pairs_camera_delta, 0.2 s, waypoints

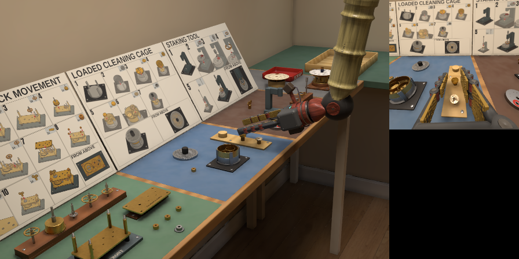R 157 -6 1393, -78 21 58, 50 -35 79, 35. Base. Camera 562, -5 -93 -37

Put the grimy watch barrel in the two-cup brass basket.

position x=-3 y=+11 z=+7 rotation rx=+0.0 ry=-0.4 rz=-0.2 | base forward=+0 left=+0 turn_left=+0.0
